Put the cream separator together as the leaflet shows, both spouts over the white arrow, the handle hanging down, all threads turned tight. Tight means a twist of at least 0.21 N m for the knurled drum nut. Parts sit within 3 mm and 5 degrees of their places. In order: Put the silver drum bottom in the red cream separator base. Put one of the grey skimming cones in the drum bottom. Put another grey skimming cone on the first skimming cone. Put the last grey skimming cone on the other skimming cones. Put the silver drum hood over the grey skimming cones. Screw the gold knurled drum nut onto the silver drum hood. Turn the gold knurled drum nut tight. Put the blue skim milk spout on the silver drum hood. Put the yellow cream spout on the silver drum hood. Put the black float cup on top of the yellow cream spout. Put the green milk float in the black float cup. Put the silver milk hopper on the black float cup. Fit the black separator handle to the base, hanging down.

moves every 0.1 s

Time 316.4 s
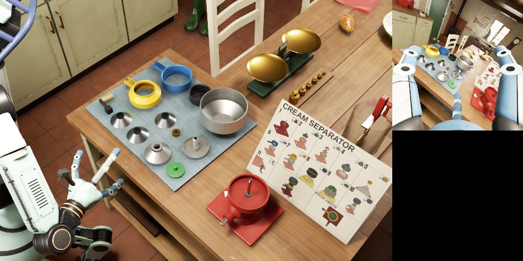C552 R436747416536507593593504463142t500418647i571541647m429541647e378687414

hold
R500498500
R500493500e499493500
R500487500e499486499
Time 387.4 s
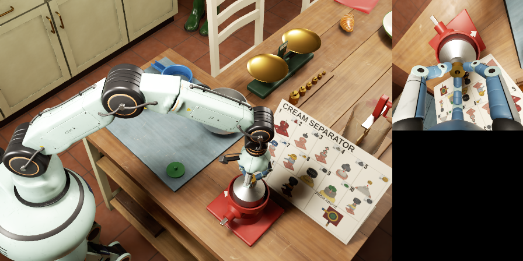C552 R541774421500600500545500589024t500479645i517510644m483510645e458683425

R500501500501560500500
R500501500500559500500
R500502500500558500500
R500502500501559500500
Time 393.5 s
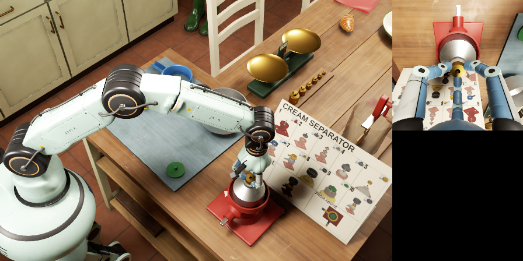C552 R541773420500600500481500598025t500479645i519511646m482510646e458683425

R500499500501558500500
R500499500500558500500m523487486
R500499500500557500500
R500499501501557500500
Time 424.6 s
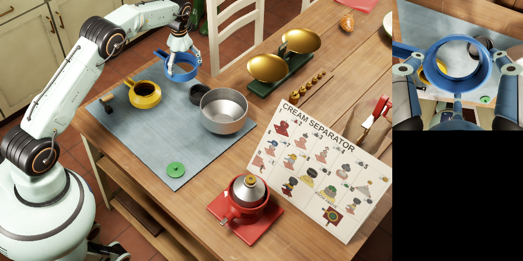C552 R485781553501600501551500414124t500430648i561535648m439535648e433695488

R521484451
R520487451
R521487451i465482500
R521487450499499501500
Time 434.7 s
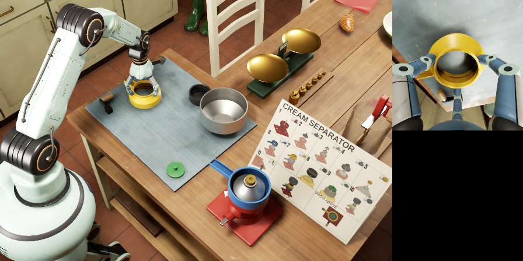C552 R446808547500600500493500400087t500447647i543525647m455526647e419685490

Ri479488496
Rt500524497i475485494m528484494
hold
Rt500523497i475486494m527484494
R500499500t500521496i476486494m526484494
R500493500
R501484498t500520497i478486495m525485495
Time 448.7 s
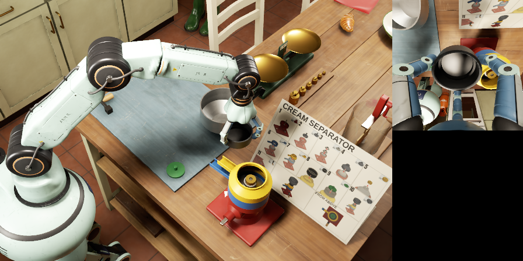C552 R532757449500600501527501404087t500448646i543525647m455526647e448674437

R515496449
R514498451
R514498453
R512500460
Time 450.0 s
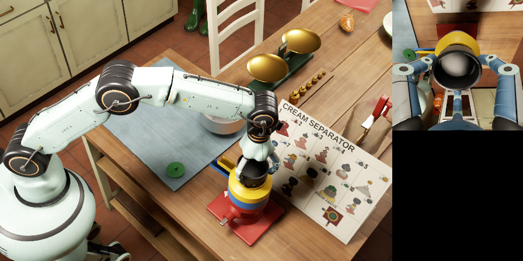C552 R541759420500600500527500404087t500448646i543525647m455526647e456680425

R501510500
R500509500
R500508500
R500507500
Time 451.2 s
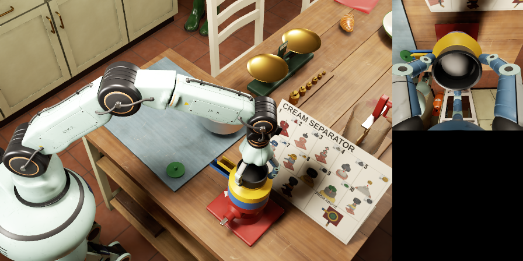C552 R541764420500600500527500404093t500444647i546527647m452528647e457681425

Rt500491500i509505500m492505500
Rt500495500i507504500m495503500
R500499500
R500494500i500500499m500500499
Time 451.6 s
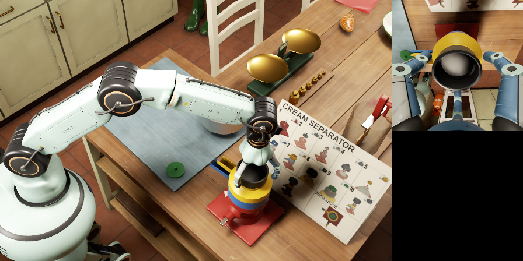C552 R541763420500600500527500404109t500438647i554531647m446531647e456681425

R499487500t500506500
R493481504t500514500i491494500m509495500
R485477509t500512500i490494500m510494500
R474482517500501500500i489494500m510494500
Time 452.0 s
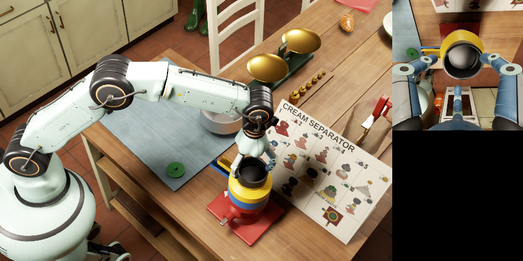C552 R537755423500600500526500404089t500450647i546526647m454527647e452676426

R462492524500502500500t500503500i490494500m510494500
R456499528t500502500i490494500m510494500
R455502529500502501500t500504500i490494500m510494500
R456508528500502501500t500511500i490494500m510494500
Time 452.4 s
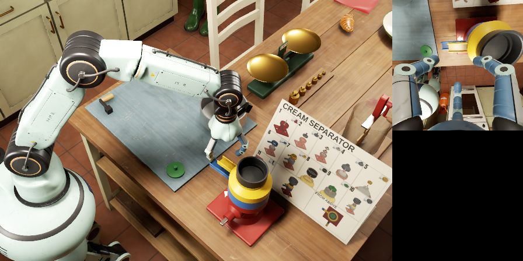C552 R520754434501600500524500403072t500452647i536521647m463521647e437664431

R458516527500502501500t500512500i489494500m511494500
R460523526t500512500i489494500m511494500
R463528524501501501500t500512500i489494500m511494500
R465532523501502500500t500512500i495497500m505497500
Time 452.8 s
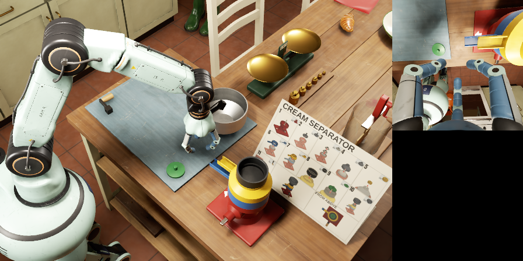C552 R500766446500600500521500402041t500468647i523513647m476514647e427658436

R467534521t500511500i496497500m505497500
R470538519500501501500t500504499i494497498m506496498
R473542518t500501500i499499500m502499500
R479546515501501500500t500501500i499500500m501499500
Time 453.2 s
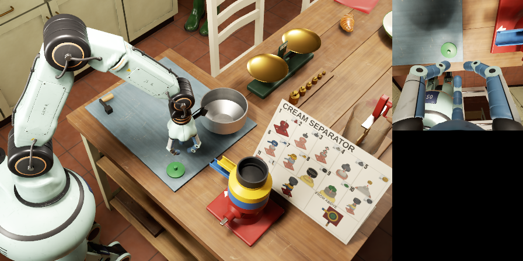C552 R488781454500600499520499402030t500475646i519511646m481511646e426658440

R484549511
R487548508
R489543507500501500500
R493534505
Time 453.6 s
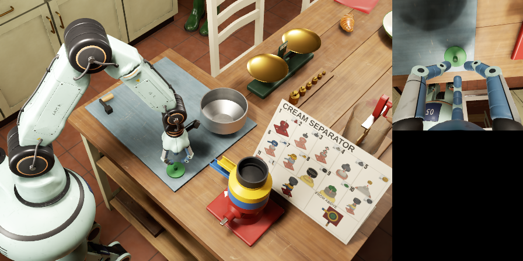C552 R481803458500600500518500402030t500477647i520512646m480511647e436665445

R497522502
R499511501
hold
R500500500
hold
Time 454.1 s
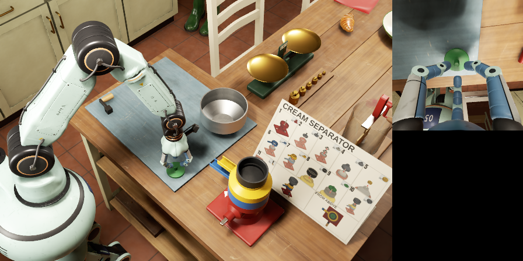C552 R481807458500600500518500402030t500477647i520512646m480511647e439669447

hold
R499505500
R498510500
R498514500
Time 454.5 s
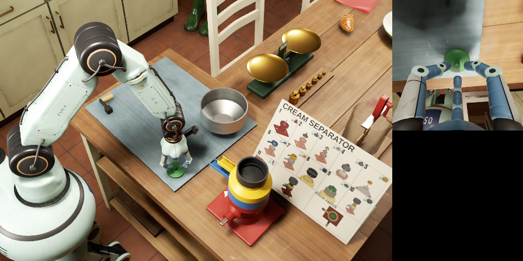C552 R480810458500600500518500402030t500477647i520512646m480511647e441670448

R499516500t500506500i495497500m505497500
R500513500t500512500i490494500m510494500
R500509500t500506500i496498500m504498500
R500505500t500505498i494496497m507496497
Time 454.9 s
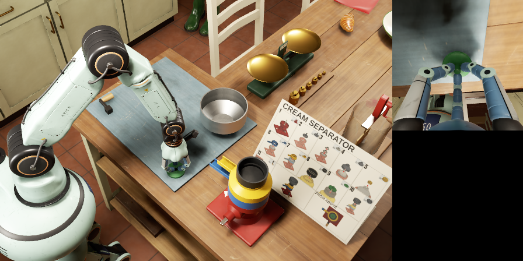C552 R480815458500600500518500402015t500485647i513508647m487508647e444673449

Rt500504500i496498500m504498500
Rt500505498i494496497m506496497
Rt500508497i491494496m510494495
Rt500509495i489493493m512493493
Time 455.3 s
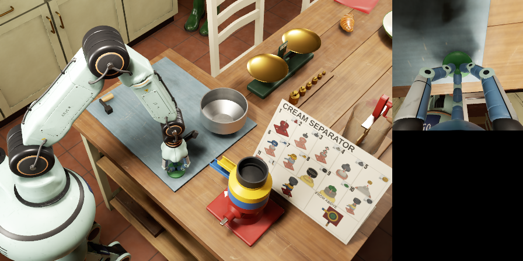C552 R480816458500600500518500402009t500487646i511506646m489506646e445674449

hold
Ri489494494
hold
R500498500i489494494
R500492500
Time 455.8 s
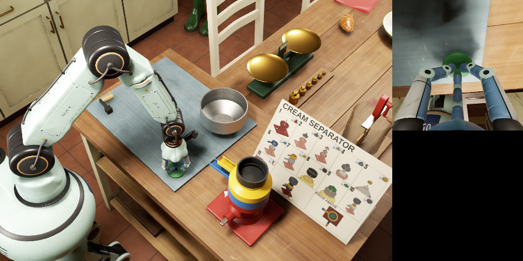C552 R480815458500600500518500402009t500487646i511506646m489506646e444673449

R500483499
R502470498
R505459496
R512453492t500509495i488494493m512493492
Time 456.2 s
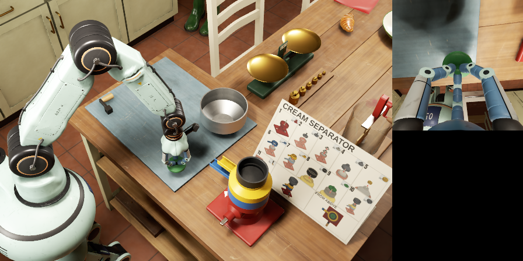C552 R481803457500600500518500402009t500487646i511506646m489506646e436666446

R518454488t500511495i486493492m514492492
R524455485t500511494i485492491m515491491
R527458483
R528458482
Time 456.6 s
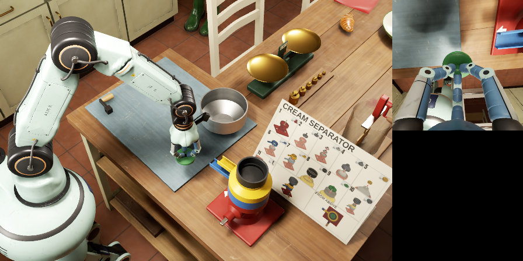C552 R491783451500600500518500402008t500488646i510506645m489506646e429660439

R528460481
R530461481
R531463481
R533464479
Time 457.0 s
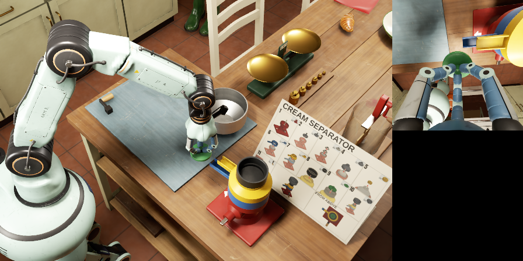C552 R505765443500600500518500402008t500488646i510506645m489506646e429659435

R535467478
R537470477
R539476476
R541484474
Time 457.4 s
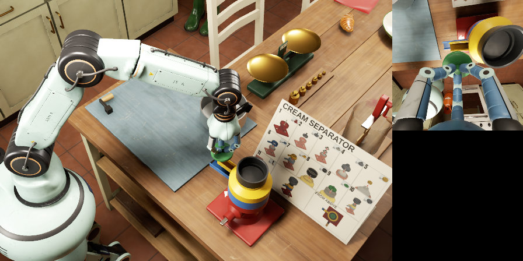C552 R521752433500600500518500402008t500488646i510506645m489506646e438664431

R543492473
R541498475
R535503478
R522507486
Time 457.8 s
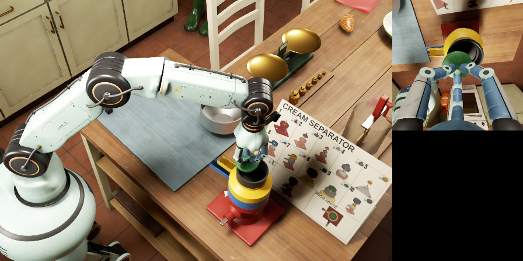C552 R538750422499600500518501402008t500488646i510506645m489506646e452676426

R509509495
R502506499
hold
R500501500
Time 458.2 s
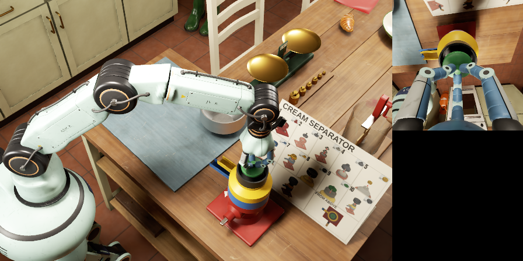C552 R541753420500600500518500402008t500488646i510506645m489506646e455679425

hold
hold
hold
R501505500
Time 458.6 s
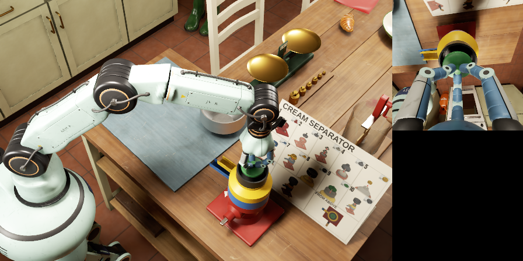C552 R541753420500600500518500402008t500488646i510506645m489506646e455679425

R501512500500500499500
R501517500
R500518500
R500517500
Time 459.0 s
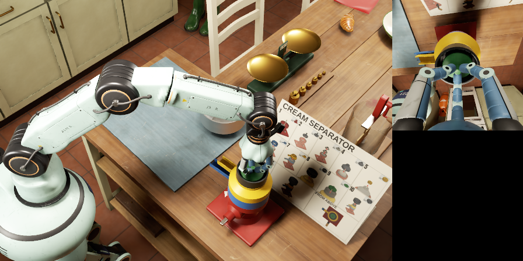C552 R541760420501600500518500402008t500488646i510506645m489506646e455679425

R500513500m515492491
R500510500
R500508500
R500505500
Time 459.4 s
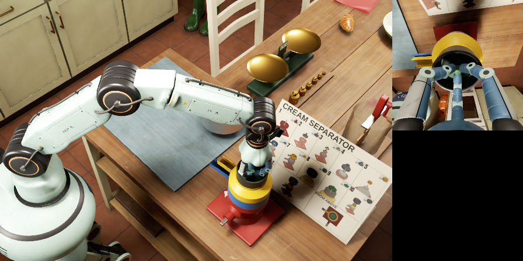C552 R541764420501600500518500402008t500488645i510506645m490506646e456680425

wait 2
Rt500505498i492496496m508496496
R500501500t500500501i499500500m501500500
Rt500498500i502501500m498501500
hold
Rt500499499
hold
R500499500t500497500i503502500m497502500
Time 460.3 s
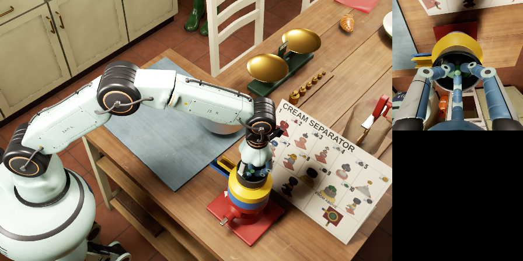C552 R541764420501600500518500402013t500485646i513508646m487507646e456680425

R500497500
R500494500t500494500i505503500m495503500
R500491500t500493501i506504501m493504501
R500487500t500493501i506503501
